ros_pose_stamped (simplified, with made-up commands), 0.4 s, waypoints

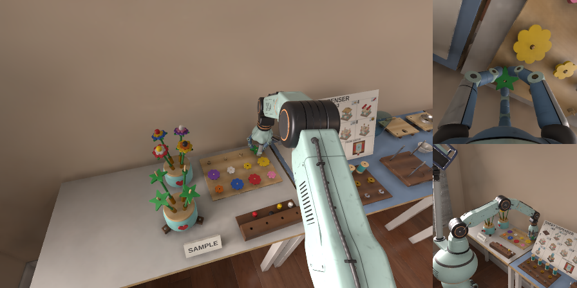R 613 -184 826, 1 -1 -100, -7 100 -1, 23, tips 0 -12 147, 10 7 147, -30 17 146. Base. Head -16 46. Camera 50 187 1533, 67 -19 -72, -28 -96 0
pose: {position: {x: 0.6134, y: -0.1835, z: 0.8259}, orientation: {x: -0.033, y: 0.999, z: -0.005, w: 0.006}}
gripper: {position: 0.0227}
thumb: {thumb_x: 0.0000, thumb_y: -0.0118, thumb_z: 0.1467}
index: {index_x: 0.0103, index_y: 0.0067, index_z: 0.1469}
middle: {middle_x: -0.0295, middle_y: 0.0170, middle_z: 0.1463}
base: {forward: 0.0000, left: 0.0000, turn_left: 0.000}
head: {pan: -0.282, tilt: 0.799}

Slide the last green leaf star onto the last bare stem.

pose: {position: {x: 0.5875, y: -0.1461, z: 0.8840}, orientation: {x: -0.010, y: 1.000, z: 0.004, w: -0.003}}
gripper: {position: 0.0071}
thumb: {thumb_x: 0.0000, thumb_y: 0.0002, thumb_z: 0.1405}
index: {index_x: -0.0046, index_y: -0.0032, index_z: 0.1376}
middle: {middle_x: -0.0159, middle_y: 0.0094, middle_z: 0.1416}
base: {forward: 0.0001, left: 0.0000, turn_left: 0.000}
head: {pan: -0.282, tilt: 0.797}
